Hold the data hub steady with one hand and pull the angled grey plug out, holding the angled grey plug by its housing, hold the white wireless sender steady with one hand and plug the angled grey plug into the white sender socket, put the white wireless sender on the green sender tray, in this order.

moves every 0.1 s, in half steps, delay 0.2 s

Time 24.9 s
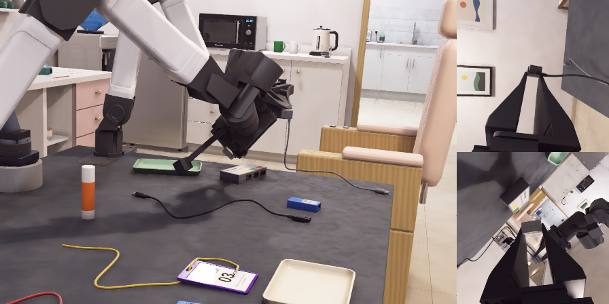C512 R504558533516532593422446532024 L533544552573508432498599510017

R503468520543524541500 L489500496
R505468521542524543500
R505466521542524543500
R503466520543524541500
R504466518543524541500
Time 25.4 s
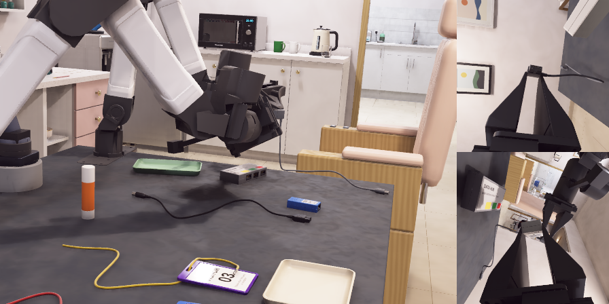C512 R505551539528508596452415521024 L529544551573508433498600509017

R504468518541524540500
R503470514536520536500
R502476511532518530500
R501482509524512521500
R502488507516508514500
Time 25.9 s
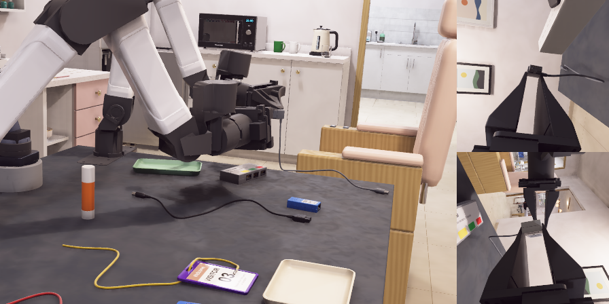C512 R507543543547490588485401497024 L529544551573508433498600509017

R501492504508504507500
R500496500
hold
hold
hold
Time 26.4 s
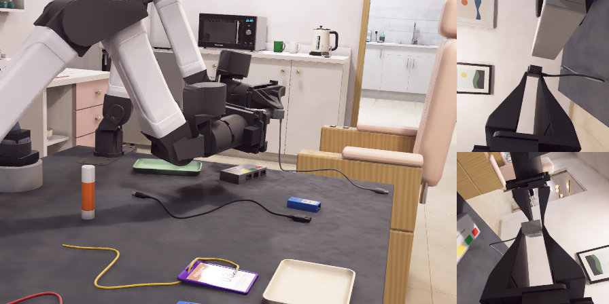C512 R507541544554486583495401486024 L529544551573508433498600509017

hold
hold
hold
hold
hold
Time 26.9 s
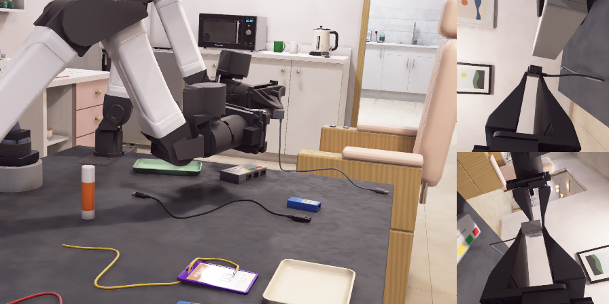C512 R507541544554486583496401486024 L529544551573508433498600509017

hold
hold
hold
hold
hold
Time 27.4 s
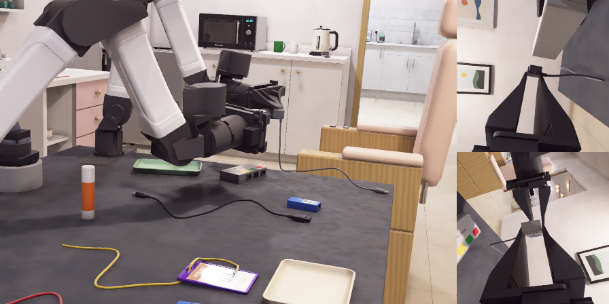C512 R507541544554486583496401486024 L529544551573508433498600509017

hold
hold
hold
hold
hold
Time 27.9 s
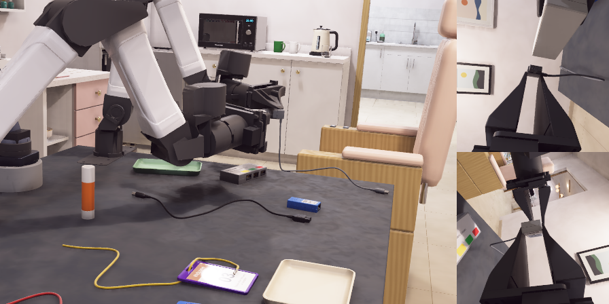C512 R507541544554486583496401486024 L529544551573508433498600509017

hold
hold
L496500494498494499500
L493502489498490499500
L490504486498490499500
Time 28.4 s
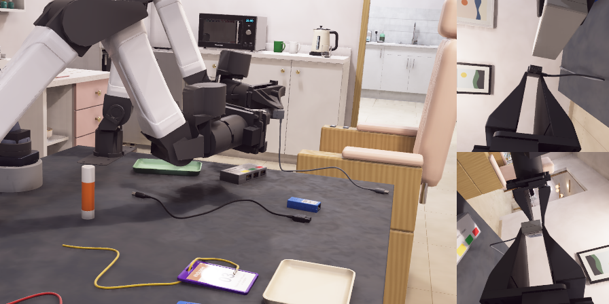C512 R507541544554486583496401486024 L529544551573508433498600509017

L488504487498492499500
L488502492
L491500495
L495498496500498500500
hold
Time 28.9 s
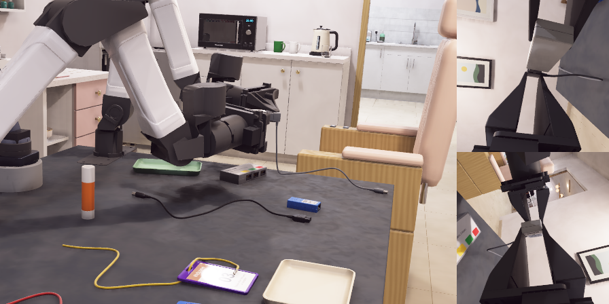C512 R507541544554486583496401486024 L527545548578507437497600507017

hold
hold
hold
L497500501500502500500
L493500502499504502500
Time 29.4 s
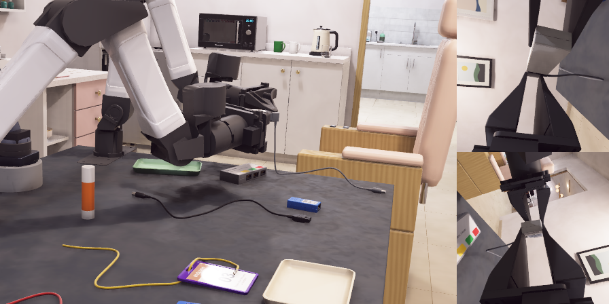C512 R507541544554486583496401486024 L526545548578507438497600507017

R502496501503502499500 L490500499499506502500
R504496499 L491500497
R507496498502504501500 L488500493500506500500
R510496497502506501500 L486502493499508502500
R515498493501510503500 L481502489499512502500
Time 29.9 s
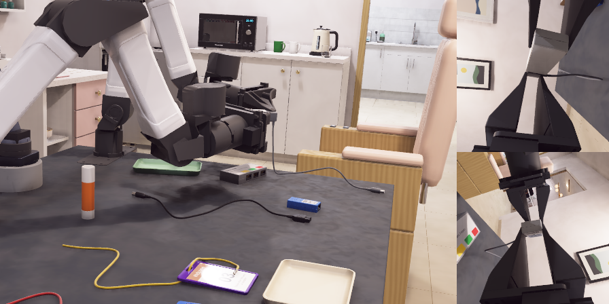C512 R507541544555486583495401486024 L525545548577507436497600507017

R517500493501512503500 L478502486499514502500
R520500492 L478502484
hold
hold
R528500487501516503500 L467502480499522504500
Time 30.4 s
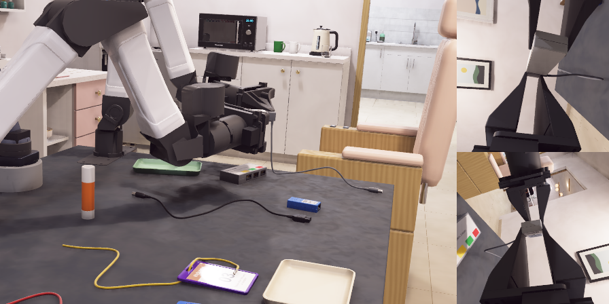C512 R508542544556486582496401486024 L524545548576507436497600508017

R539502480501524504500 L454502473496528505500
R552504474502532505500 L441504464495536507500
R565506466502540507500 L428504457495546507500
R576506459501546509500 L419504454493552508500
R585506454501550509500 L410504449493558508500
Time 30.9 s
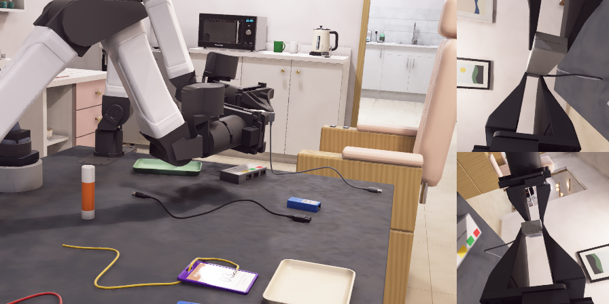C512 R508542544556486582496401486024 L523545548576508435496600508017

R585508454501552509500 L409502450493556508500
R579506456501548509500 L417502453493552508500
R565504466502538507500 L435502462494542504500
R547502476502526505500 L456500469497530503500
R526498486501514503500 L473500480498518499500
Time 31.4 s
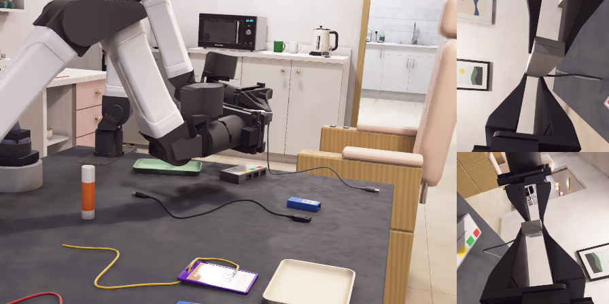C512 R508542544558486581496401486024 L522545547574509434495600507017

R508494494502504501500 L490500492500506500500
R493494502501496498500 L506498502501496498500
R480494508501488496500 L519496511501488496500
R478494507501488496500 L521496514501488496500
L516496510
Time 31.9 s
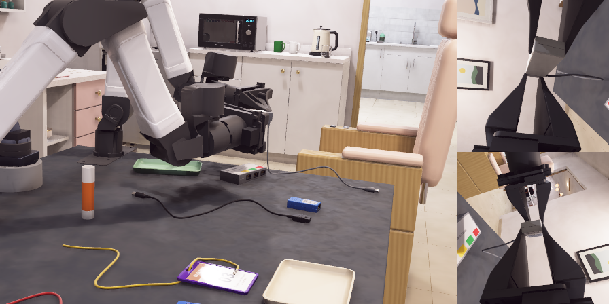C512 R507541544555486582495401486024 L523545548576508436495600507017

R493496502503496499500 L504498506501496498500
R498496499502500501500 L497498501501500498500
R501496498 L496500501
hold
hold
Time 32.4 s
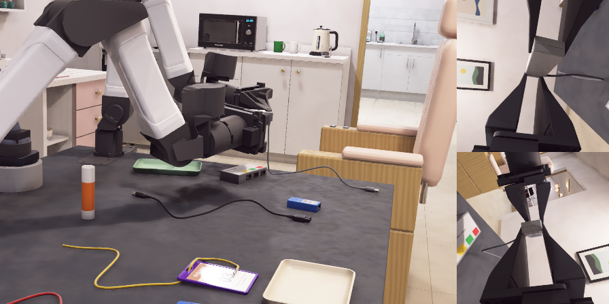C512 R507542544555486583495401486024 L523545548576507436496600507017

L500498500500500500500
hold
hold
L500500500500500500500
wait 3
L500500500500500500517
hold
hold
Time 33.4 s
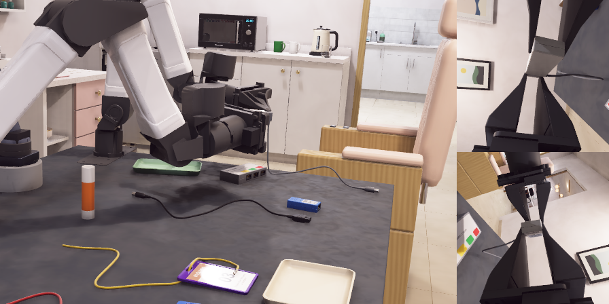C512 R507542544554486583495401486024 L523545548577508436496600507017

hold
hold
L492498506
L481498517
R490500505493498495500 L469494533
R478504509480498491500 L461490550
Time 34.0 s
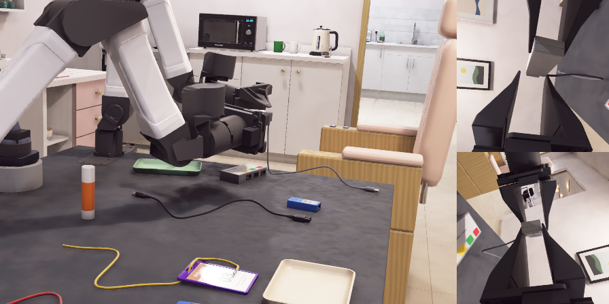C512 R507542544554486583495401486024 L522545548577508436496600507034

R466512513463496485500 L478480562
R453520517452494481500 L508470567
R445526516445492476500 L523470559
R441528517443492475500 L523476542501500498500
R443528518441492475500 L515488524
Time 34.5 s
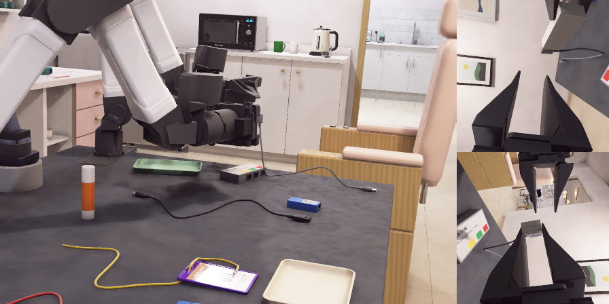C512 R501544547552499586488401507024 L518541560577508436496600507034

R445528518441494475500 L507494511
R445526516441494475500
R446524515443492475500
R446522515443492475500
R446524515443492475500
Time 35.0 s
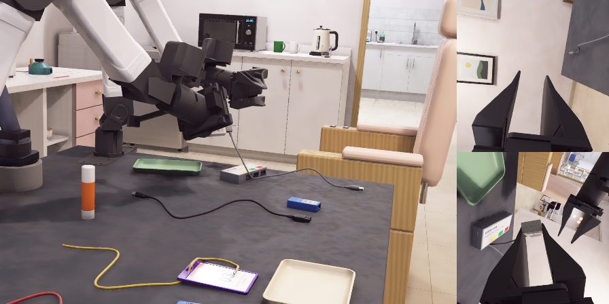C512 R488551551550531581468419550024 L521538566577507436497600507034

R447522513441492475500
R444520514443492475500
R444520514444492473500
R445524512443492475500
R454532509451494478500
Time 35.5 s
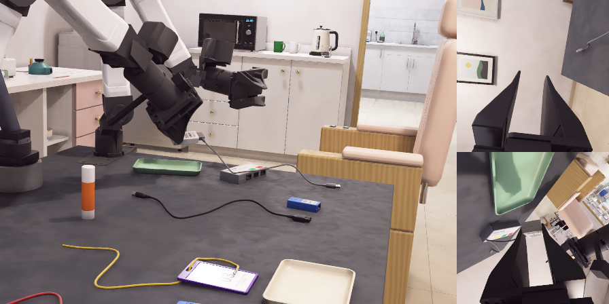C512 R475557554553556564452458577024 L521538566577507436497600507034

R468542507464496483500
R483542505478498490500
R494534504
R499520502
R502510501
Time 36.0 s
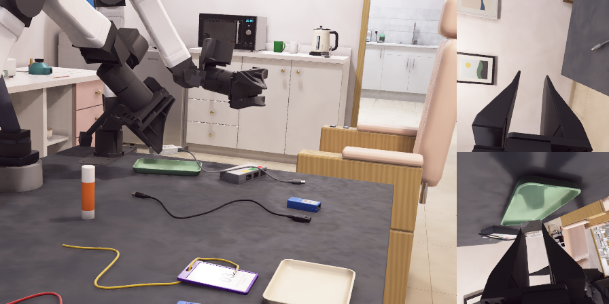C512 R465566556560567544445494583024 L521538566577507436497600507034

hold
hold
R498506506501502498500
R494514511501504498500
R495520507
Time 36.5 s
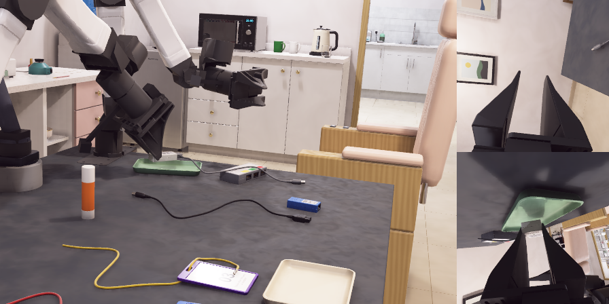C512 R465568557560568543445495583024 L521538566577507436497600507034

R498520506500502500500
R501518503
R503516503500502500514
hold
R501504503
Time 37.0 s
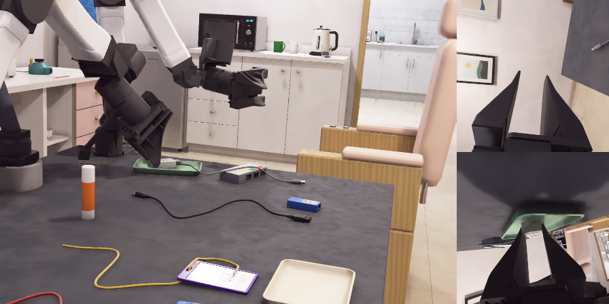C512 R464573557560568542446496584024 L521538566577507436497600507034

R501500503503500499500
hold
hold
hold
R497488501
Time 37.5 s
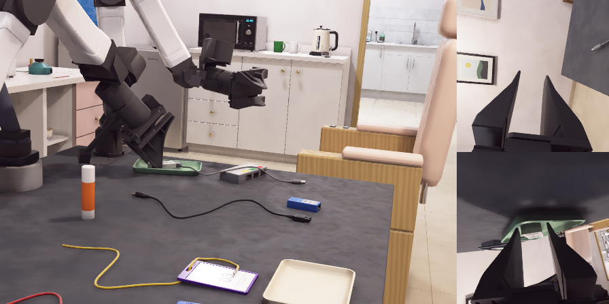C512 R464574558561568542447496585038 L521538566577507436497600507034

R496472501
R492446497
R488424493
R484408492
R482408491
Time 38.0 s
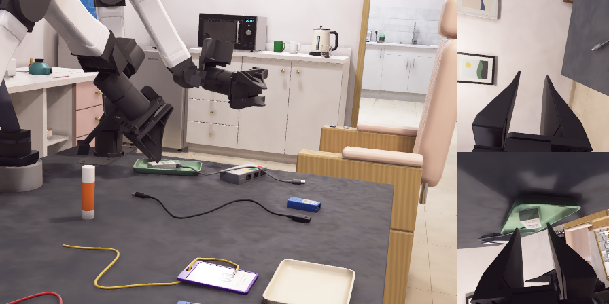C512 R463567558561567542447495584038 L521538566577507436497600507034

R486422491
R490444492
R496468494
hold
hold
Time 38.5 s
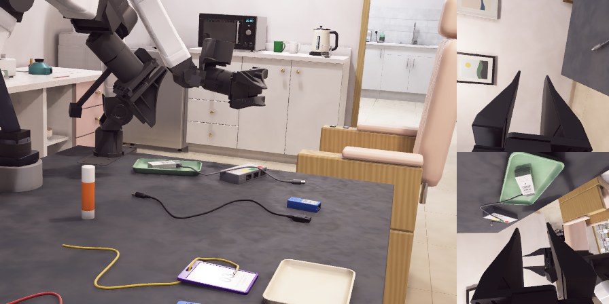C512 R460550556561567542447495584038 L521538566577507436497600507034

R498496499
hold
hold
hold
hold
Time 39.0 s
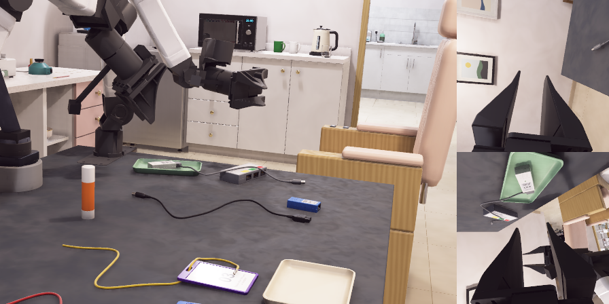C512 R460549556561567542447496584038 L521538566577507436497600507034

hold
hold
hold
hold
hold
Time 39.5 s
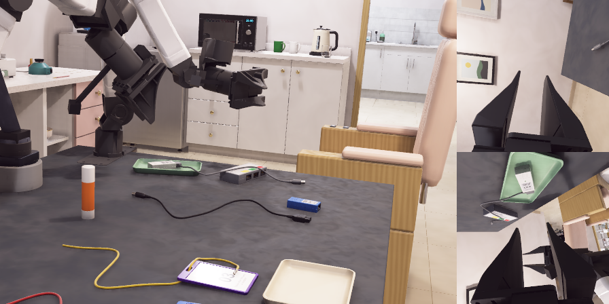C512 R460549556561567542447496584038 L521538566577507436497600507034

done
